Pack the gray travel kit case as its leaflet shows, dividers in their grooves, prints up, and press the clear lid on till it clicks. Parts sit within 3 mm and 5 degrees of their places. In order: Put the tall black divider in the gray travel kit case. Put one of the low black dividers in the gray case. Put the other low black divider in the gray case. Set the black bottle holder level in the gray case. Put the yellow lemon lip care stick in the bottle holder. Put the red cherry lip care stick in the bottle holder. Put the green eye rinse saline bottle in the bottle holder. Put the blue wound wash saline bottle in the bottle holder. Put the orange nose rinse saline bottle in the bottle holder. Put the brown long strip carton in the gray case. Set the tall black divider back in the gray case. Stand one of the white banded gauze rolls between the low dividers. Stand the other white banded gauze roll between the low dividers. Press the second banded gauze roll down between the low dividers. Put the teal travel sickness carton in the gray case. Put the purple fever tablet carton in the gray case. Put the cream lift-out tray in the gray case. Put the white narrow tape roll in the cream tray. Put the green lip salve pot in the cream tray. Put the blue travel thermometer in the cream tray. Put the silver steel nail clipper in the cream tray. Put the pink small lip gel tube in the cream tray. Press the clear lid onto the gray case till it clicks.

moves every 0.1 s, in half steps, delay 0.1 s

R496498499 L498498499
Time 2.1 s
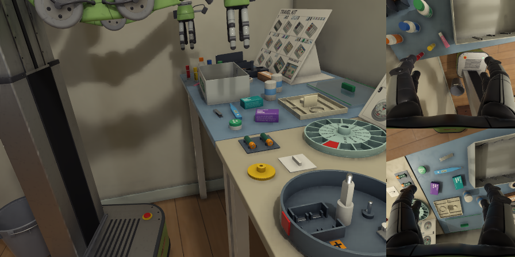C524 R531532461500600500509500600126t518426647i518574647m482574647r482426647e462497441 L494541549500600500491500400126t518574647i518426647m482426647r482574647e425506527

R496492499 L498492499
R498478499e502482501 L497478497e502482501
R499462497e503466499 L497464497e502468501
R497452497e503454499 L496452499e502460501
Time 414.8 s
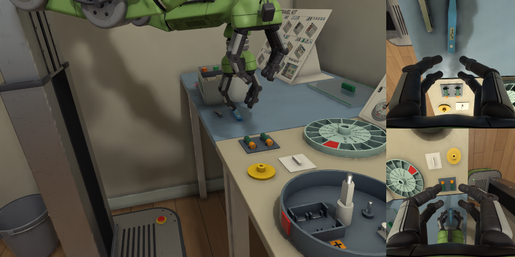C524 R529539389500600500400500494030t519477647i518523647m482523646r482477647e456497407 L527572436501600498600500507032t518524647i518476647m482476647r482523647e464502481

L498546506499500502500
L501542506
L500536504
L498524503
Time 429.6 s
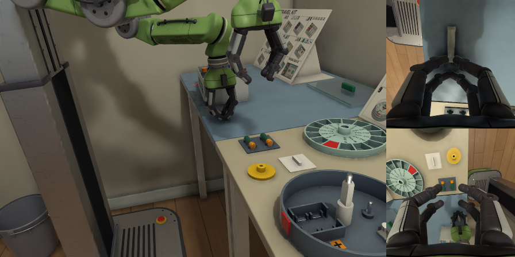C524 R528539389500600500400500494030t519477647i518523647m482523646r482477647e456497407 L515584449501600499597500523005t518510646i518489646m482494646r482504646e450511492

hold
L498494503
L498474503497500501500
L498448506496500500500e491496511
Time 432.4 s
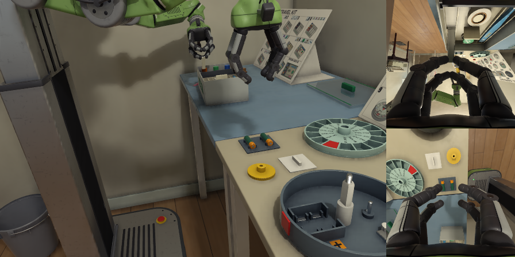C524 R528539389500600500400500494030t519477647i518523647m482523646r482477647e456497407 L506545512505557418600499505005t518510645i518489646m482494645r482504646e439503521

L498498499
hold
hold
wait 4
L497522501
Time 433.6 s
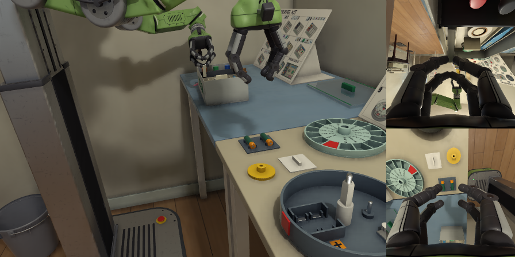C524 R528539389500600500400500494030t519477647i518523647m482523646r482477647e456497407 L507554511505557418600498505005t518510645i518489646m482494645r482504646e440508521

L497516508
hold
hold
L497500501
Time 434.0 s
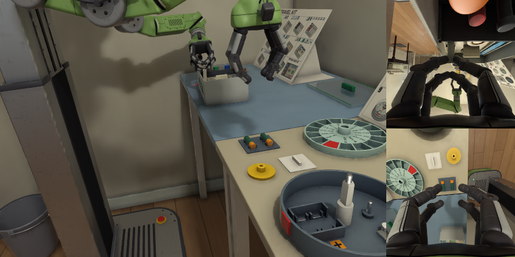C524 R528539389500600500400500494030t519477647i518523647m482523646r482477647e456497407 L506558512505557418600498505005t518510645i518489646m482494645r482504646e440510521

hold
Lt500488495i500518492m500518491r500480490
Lt500496498i500506498m500506497r500493497
Lt500501500i500499500m500499500r500501500
Lt500501500i500499500m500499500
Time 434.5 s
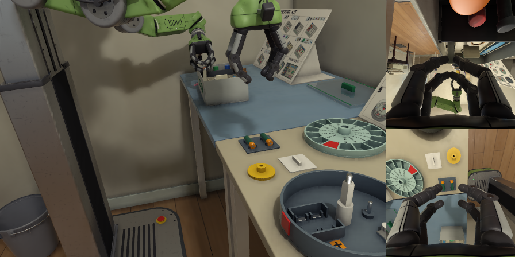C524 R528539389500600500400500494030t519477647i518523647m482523646r482477647e456497407 L506558513505557418600498505006t518511646i518489646m482493646r482504647e440510521

Lt500501500i500499500m500499500r500502500
Lt500502500i500498500m500499500r500502500
Lt500505500i500496500m500494500r500506500
Lt500505500i500495500m500493500r500510500
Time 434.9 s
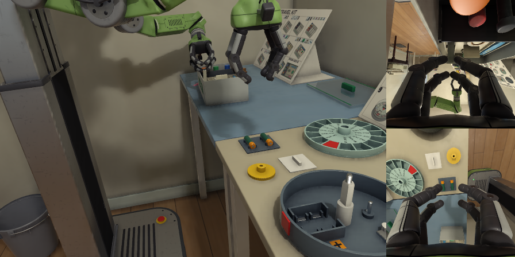C524 R528539389500600500400500494030t519477647i518523647m482523646r482477647e456497407 L506558513505557418600498505012t518514646i518486646m482491646r482507647e440510521

Lt500503500i500497500
Lt500500501i500499500m500496500
hold
hold
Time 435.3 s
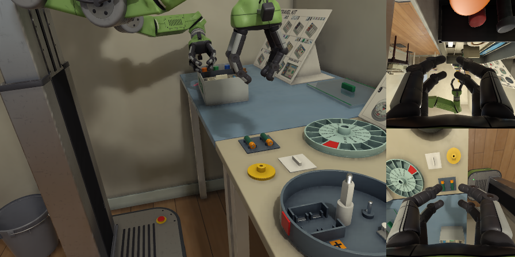C524 R528539389500600500400500494030t519477647i518523647m482523646r482477647e456497407 L506558513505557418600498505019t518517647i518483646m482484646r482516647e440510521

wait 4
L498496499
L498484499
L498472499
L499464494507500500500
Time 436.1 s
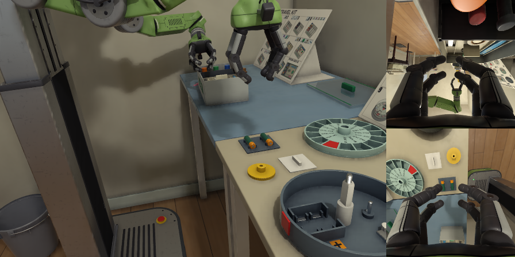C524 R528539389500600500400500494030t519477647i518523647m482523646r482477647e456497407 L506557513505557418600498505018t518517647i518483646m482483646r482517647e440509521

L499464490516500501500
L499476487527500503500
L500488488534500503500
L500494488537500502500
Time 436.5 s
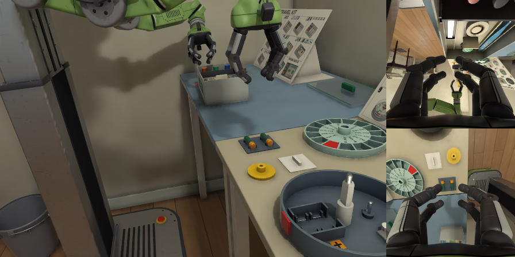C524 R528539389500600500400500494030t519477647i518523647m482523646r482477647e456497407 L506550511505567426600498505018t518517647i518483646m482483646r482517647e437507518

L499496487537500502500
L500496486537500502500
L500496486537500502500
L500498486537500502500
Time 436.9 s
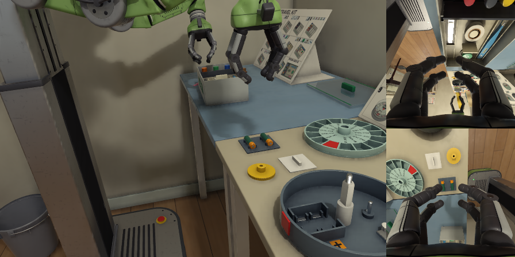C524 R528539389500600500400500494030t519477647i518523647m482523646r482477647e456497407 L507550509504585447600499505018t518517647i518483646m482483646r482517647e433507514

L498498485537502502500
L500498486536502504500
L500498486534500503500
L499498490528500501500
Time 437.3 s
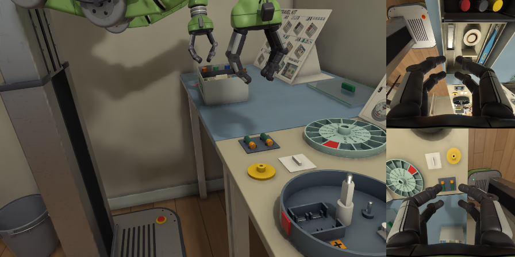C524 R528539389500600500400500494030t519477647i518523647m482523646r482477647e456497407 L507550506501596472600500504018t518517647i518483646m482483646r482517647e432508511

L497500493516500501500
L498498496507500500500
hold
hold
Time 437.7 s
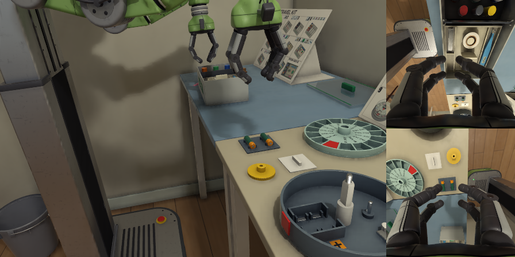C524 R528539389500600500400500494030t519477647i518523647m482523646r482477647e456497407 L507550505501599486600500504018t518517647i518483646m482483646r482517647e432508510

L499500502
hold
hold
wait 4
L490510508499500509500t500505500i500495501m500494501r500506500
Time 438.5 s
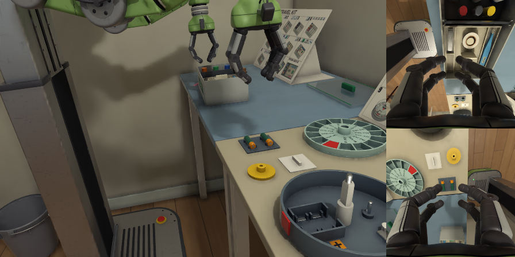C524 R528539389500600500400500494030t519477647i518523647m482523646r482477647e456497407 L507550505501599486600500504018t518517647i518483646m482483646r482517647e432508510

L483520515500502519500t500511500i500489501m500489501r500511500
L484524518499504521500t500513500i500487500m500487500r500513500
L484524518499504521500
L484524518499502521500
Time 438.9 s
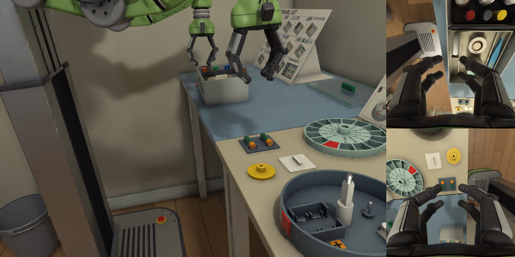C524 R528539389500600500400500494030t519477647i518523647m482523646r482477647e456497407 L504554508490598486599510502036t518526647i518474647m482474647r482525647e435506511

L482522517500502519500
L483524515500502519500
L486526515500502519500
L491530511500502512500
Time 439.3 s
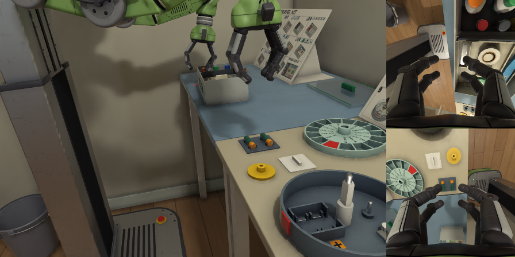C524 R528539389500600500400500494030t519477647i518523647m482523646r482477647e456497407 L501559511475596485597525501045t518531647i518469646m482470646r482530647e440504512

L495532504
L497526501
L497518501
L497510501
